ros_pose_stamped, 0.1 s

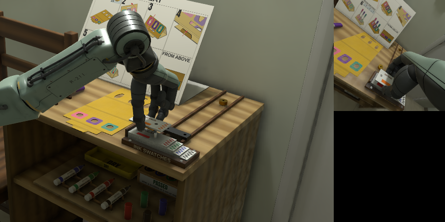R 520 -215 69, 1 0 -100, 97 26 0, 39, tips 19 25 149, 31 84 150, 8 84 150, -14 51 68. Camera -122 -898 537, 65 63 -43, 73 -68 9
pose: {position: {x: 0.5196, y: -0.2151, z: 0.0692}, orientation: {x: 0.610, y: 0.792, z: 0.000, w: 0.004}}
gripper: {position: 0.0394}
thumb: {thumb_x: 0.0194, thumb_y: 0.0253, thumb_z: 0.1486}
index: {index_x: 0.0305, index_y: 0.0838, index_z: 0.1500}
middle: {middle_x: 0.0079, middle_y: 0.0840, middle_z: 0.1498}
ring: {ring_x: -0.0136, ring_y: 0.0507, ring_z: 0.0678}

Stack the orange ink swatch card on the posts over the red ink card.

pose: {position: {x: 0.5196, y: -0.2152, z: 0.0671}, orientation: {x: 0.610, y: 0.792, z: 0.000, w: 0.004}}
gripper: {position: 0.0246}
thumb: {thumb_x: 0.0207, thumb_y: 0.0361, thumb_z: 0.1467}
index: {index_x: 0.0299, index_y: 0.0790, index_z: 0.1489}
middle: {middle_x: 0.0084, middle_y: 0.0784, middle_z: 0.1488}
ring: {ring_x: -0.0136, ring_y: 0.0508, ring_z: 0.0677}
